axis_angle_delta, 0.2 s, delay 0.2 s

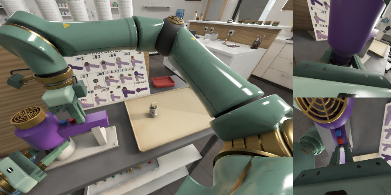R 491 -49 158, -1 0 -100, 93 -36 -1, 15. L 532 43 66, 40 -91 -8, -92 -40 0, 53. Base. Head -42 39. Camera 191 -57 409, 58 -52 -62, -67 -75 0

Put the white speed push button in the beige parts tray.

right position: 0.0 0.0 1.4; rotation: 0.50 -0.75 -0.43 0.1; gripper: 0.8
left position: -0.1 0.0 -0.2; rotation: 0.60 0.29 -0.74 0.5; gripper: 4.4
base: 0.0 0.0 0.0
head: 0.1 0.0
